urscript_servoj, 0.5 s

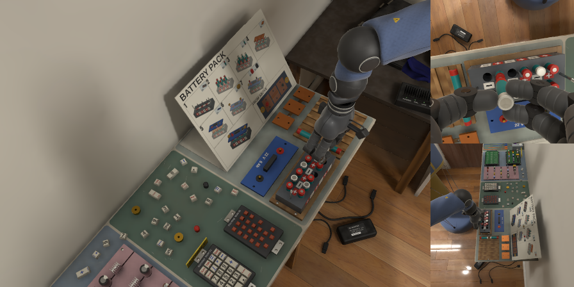R joints 102 34 -112 114 -68 4 62, 674 -110 143, -2 7 -100, -30 95 8, 5, tips 0 -15 158, 15 13 160, -15 11 159. Torso joints 763. Base. Camera 227 318 1092, 53 -15 -83, -40 -91 -9
servoj([1.7724, 0.5952, -1.9518, 1.9967, -1.1930, 0.0726, 1.0742])
rq_move(247)
set_thumb([0.000, -0.015, 0.158])
set_index([0.015, 0.013, 0.160])
set_middle([-0.015, 0.011, 0.159])
set_torso([0.763])
set_base([0.000, 0.000, 0.0000])

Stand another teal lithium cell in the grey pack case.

servoj([1.7062, 0.5683, -1.9605, 1.9868, -1.1521, 0.0069, 1.1861])
rq_move(255)
set_thumb([0.000, -0.011, 0.156])
set_index([0.015, 0.007, 0.157])
set_middle([-0.015, 0.009, 0.158])
set_base([0.000, 0.000, -0.0002])
